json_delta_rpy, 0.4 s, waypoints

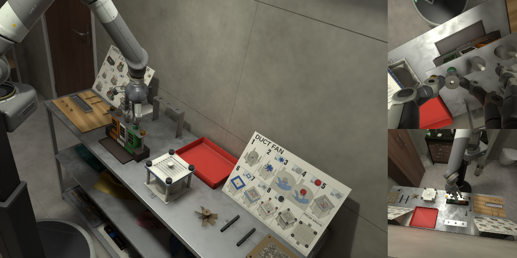R 340 -417 207, 1 0 -100, 91 40 1, 25, tips 0 -26 175, 30 94 176, 0 22 178, -30 95 176. Base. Camera -779 -708 978, 82 2 -57, 11 -99 13

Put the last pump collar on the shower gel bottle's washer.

{"arm": {"position": {"x": -0.1, "y": 1.5, "z": -10.2}, "grip": 0.07, "thumb": {"thumb_x": 0.0, "thumb_y": 14.9, "thumb_z": -5.1}, "index": {"index_x": 0.0, "index_y": 0.9, "index_z": 0.2}, "middle": {"middle_x": 0.0, "middle_y": -23.9, "middle_z": -9.0}, "ring": {"ring_x": 0.0, "ring_y": -0.1, "ring_z": 0.1}}}
